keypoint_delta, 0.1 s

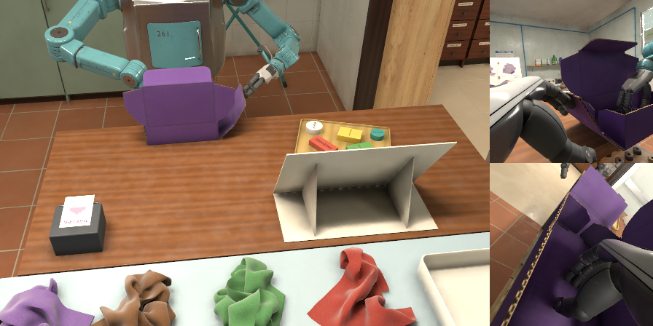R -245 1008 1437, 0 100 -1, 99 0 -12, 28, tips 16 24 124, 21 66 125, 4 68 125. L -5 943 1534, -73 62 -30, 2 46 89, 66, tips 15 -6 124, 21 -87 125, 4 -87 125. Base. Camera 1866, 0 63 77, 100 0 0

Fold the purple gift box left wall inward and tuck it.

R498513500506501501497500502t499503500i500501500m500500500 L488488484514514506489496509t500500500i500498500m500500500 B500500500
